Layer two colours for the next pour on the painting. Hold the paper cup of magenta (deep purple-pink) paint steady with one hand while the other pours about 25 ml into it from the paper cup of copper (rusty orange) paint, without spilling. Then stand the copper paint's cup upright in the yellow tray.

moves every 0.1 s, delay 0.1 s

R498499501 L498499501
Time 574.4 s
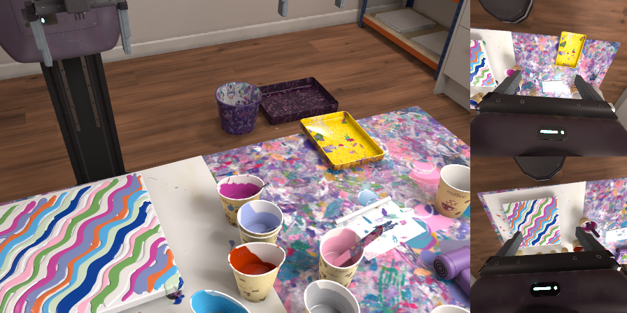C539 R440583409500600500593500536110e364505451 L534581453500600500593500536110e494514518

L499500500500501500500
L500502499501504498500
L503505496502510496500e503502493
R499500500 L505508492503517493500e506504491
L507512488504524491500e506505489
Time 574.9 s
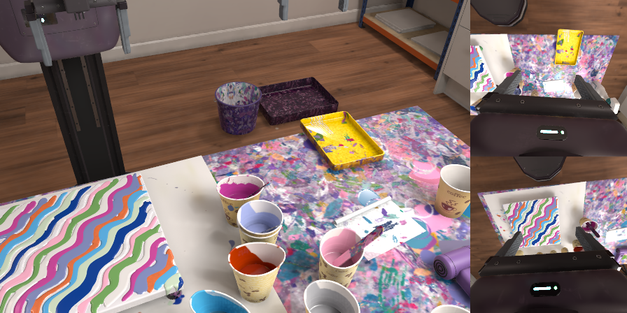C539 R440583409500600500593500536110e364505451 L536583451504600502597495525110e495514516

L509514484505530489500e507505486
L510516480506535488500e508506484
L510517475508539487500e509508482
L509517470509542485500e510510481
L507516466509544484500e510512482
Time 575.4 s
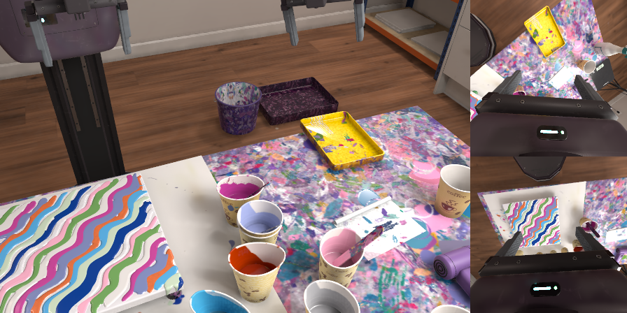C539 R440583409500600500593500536110e365505451 L542592440529596504588475459110e499518509

L504515462510545483500e511513482
L501514459510545482500e511513481
L497512458510544482500e510514482
L493509458510541481500e509515483
L490506460509538481500e509515484
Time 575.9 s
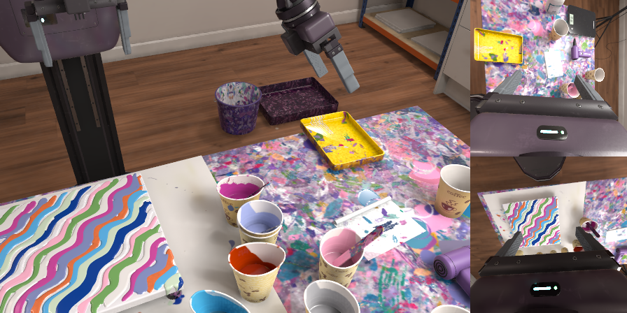C539 R440584409500600500593500536110e365505451 L543601417555582486516473405110e504524500

L487504463508534481500e508515487
L486502468507529482500e507514488
L486500473506524484500e507513490
L487498478504519487500e506511492
L490498484503514489500e504509494
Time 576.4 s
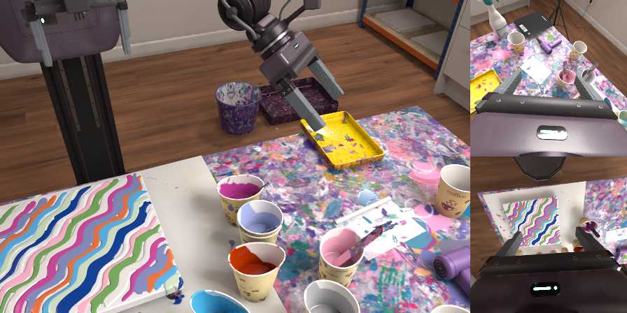C539 R440583409500600500593500536110e365505451 L537603399565566462456493411110e508532493

L492498489502510492500e503507495
L495499494501506496500
L497499499
hold
hold
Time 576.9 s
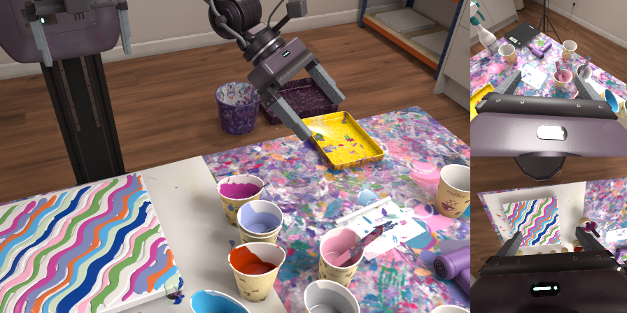C539 R440583409500600500593500536110e365505451 L535602394566561455444500417110e510534492

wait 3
L498498501
hold
L498498501
hold
hold
R499500501500503498495 L501499506499500498460
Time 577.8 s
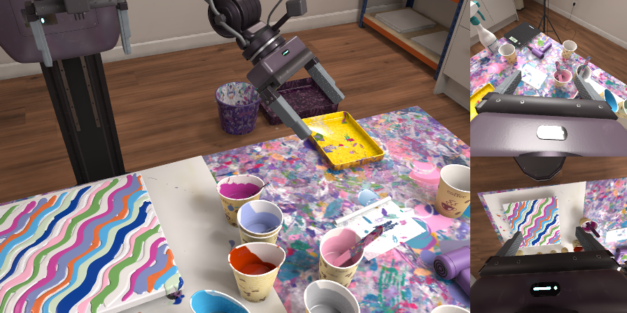C539 R440583409500600500593500536110e365505451 L534602395566561455444500417110e510534492

R499500500500507496483 L504500513497500496500
R499501499500513494500 L509500523496501494500
R500502498500518491476 L513500532494501492500
R501505498501522489500 L517501540493501490500
R501506498501524488500e476509471 L518501542493501489500
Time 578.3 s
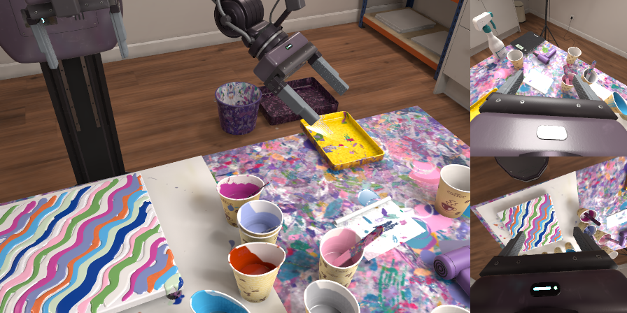C539 R441585408511599499598489513093e359505446 L540603406571550450443500418095e514537503

R501505498501518490500e481510473 L512501531494500492500
R500504498501511494500e489509481 L507500519496500495500
R499504498502508496500e493508485 L505499514497500496500
R499504500502507496500e494507488 L506499514498500496500
R499503500501507496500e494505491 L504500514498500496500e501524526
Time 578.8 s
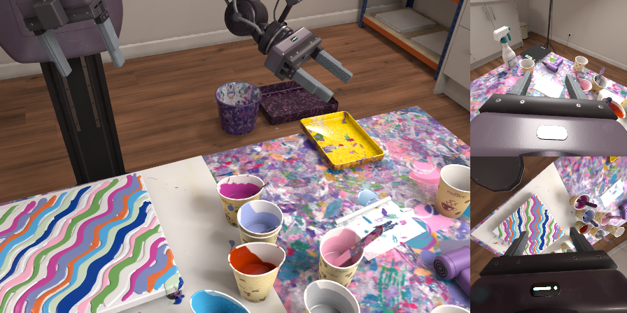C539 R442588406525597498596475485086e349510434 L546603420576536446442500418070e520553525

R499502500501507496500 L501500512497501497500e496501519
R499504500502509495500 L503499513497501496500e490477515
R500511498504516491500 L505501517497500494500e485461509
R500516497506522487500 L502503517496498494500
R500519496507523486500 L492504503497497497500
